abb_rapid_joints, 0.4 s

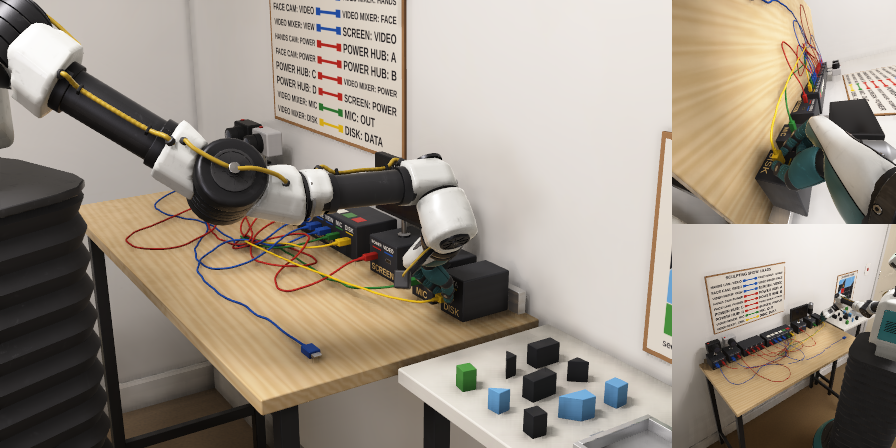R joints 34 42 47 81 -73 -125, 529 -512 47, 55 -12 -83, 21 98 0, 2, tips 19 36 123, 15 61 125, 7 45 63, -10 43 56, -22 41 51. Torso joints 415. Base. Camera -585 -1252 600, 72 62 -31, 65 -76 -3
MoveAbsJ [33.8,41.7,46.5,80.6,-73.0,-125.3], vmax, fine, tool0;
g_MoveTo 2.5;
Set_thumb [18.6,35.7,123.1];
Set_index [15.2,61.2,125.4];
Set_middle [6.6,45.2,63.0];
Set_ring [-10.3,43.0,55.8];
Set_little [-21.7,41.4,50.8];
Set_torso [414.5];
Set_base [0.0,0.0,0.0];

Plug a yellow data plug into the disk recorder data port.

MoveAbsJ [24.0,45.0,61.1,83.6,-67.5,-114.8], vmax, fine, tool0;
g_MoveTo 12.6;
Set_thumb [17.8,27.0,123.4];
Set_index [15.4,69.3,125.2];
Set_middle [6.6,44.2,64.5];
Set_ring [-10.4,42.1,57.6];
Set_little [-21.5,41.4,52.4];
Set_base [0.4,-0.2,0.0];
